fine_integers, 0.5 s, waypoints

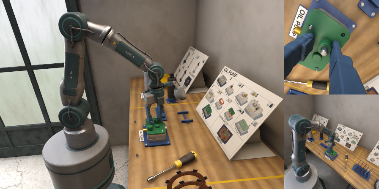R 434 -96 75, 2 -6 -100, 99 15 1, 36. Base. Camera 236 -830 569, 15 90 -42, 98 -20 -7
43441,-9570,7526,20118,23378,-554,3570,0,0,0

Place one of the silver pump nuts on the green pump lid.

43346,-9654,10913,19961,23511,-433,3569,4,-7,-1
